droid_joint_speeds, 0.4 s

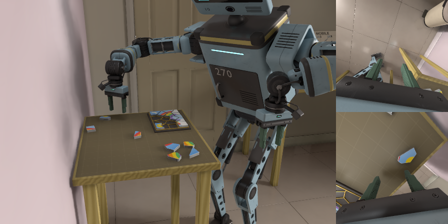R joints 102 68 -86 101 -97 81 13, 482 -406 51, 0 0 -100, 35 -94 0, 67. L joints -22 105 35 137 85 -72 -56, 340 338 94, 0 0 -100, 91 -41 0, 52. Torso joints 399. Base. Camera 1185 766 542, -62 -70 -35, -75 66 -1

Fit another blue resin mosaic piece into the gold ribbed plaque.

[-0.02, -0.24, 0.02, -0.64, 0.05, -0.05, -1.07, 0.39, 0.00, 0.00, 0.00, 0.00, 0.00, 0.00, 0.00, 0.53, 0.000, 0.000, 0.000, 0.000]
